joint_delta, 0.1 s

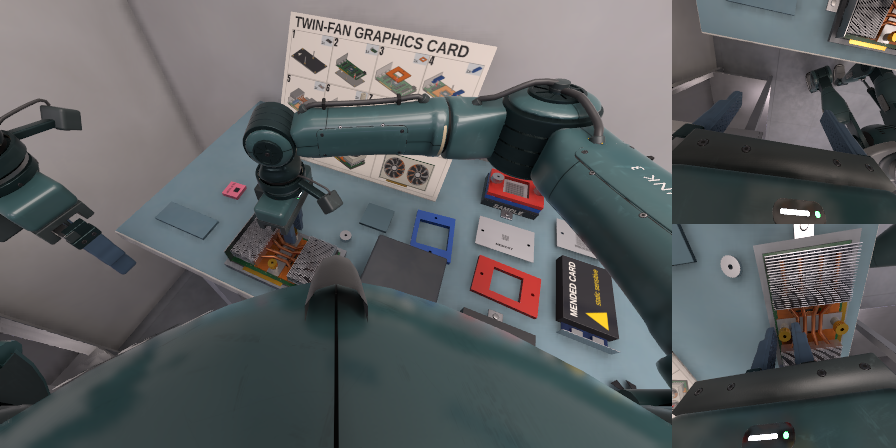R joints 83 2 -94 89 83 -85 -164, 388 79 56, 0 0 -100, -95 32 0, 22. L joints 112 87 -102 137 -82 96 -158, 290 322 168, 0 0 -100, -47 -88 0, 110. Torso joints 361. Base. Head 0 54. Camera 102 0 477, 58 0 -81, 0 -100 0

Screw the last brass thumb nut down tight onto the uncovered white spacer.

R501500501500501499500488 B500500500
